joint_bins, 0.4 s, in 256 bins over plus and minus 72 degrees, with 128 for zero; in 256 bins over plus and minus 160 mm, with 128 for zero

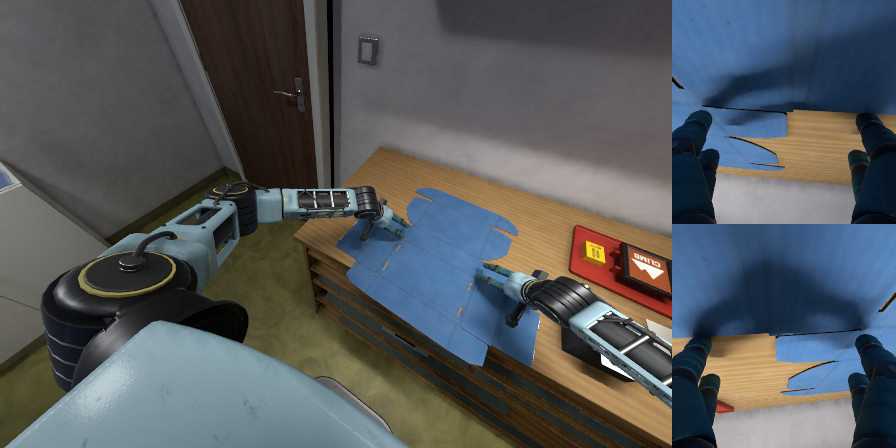R joints 68 45 -94 91 40 -49 -19, 607 -195 849, 59 6 -81, 3 99 10, 112, tips 18 -66 131, 19 66 131, -19 66 131, -19 -66 131. L joints 57 41 -77 84 43 -48 -40, 630 184 849, 58 -13 -80, 9 99 -9, 112, tips 18 66 131, 19 -66 131, -19 -66 131, -19 66 131. Torso joints 727. Base. Camera 119 43 1423, 54 36 -76, 56 -83 0

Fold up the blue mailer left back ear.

126 132 127 137 124 127 129 255 128 128 128 128 128 128 128 128 128 128 128 128 122 139 129 148 118 122 143 255 128 128 128 128 128 128 128 128 128 128 128 128 128 128 128 128
